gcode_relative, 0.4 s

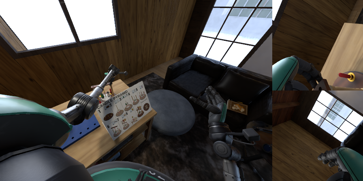R 468 -139 435, 64 75 16, 75 -65 10, 96, tips 15 -12 123, 21 106 124, 4 106 125, -13 107 122, -28 104 102. L 592 496 218, -21 27 -94, -76 -65 -2, 20, tips 15 -29 124, 24 -65 125, 6 -65 125, -10 -43 56, -22 -42 51. Base. Head 22 43. Camera 81 31 736, 67 27 -69, 37 -93 0

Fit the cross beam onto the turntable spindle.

T2 G91 G1 X0.3 Y-0.5 Z-4.2 A0.0 B0.0 C0.0 S6.0
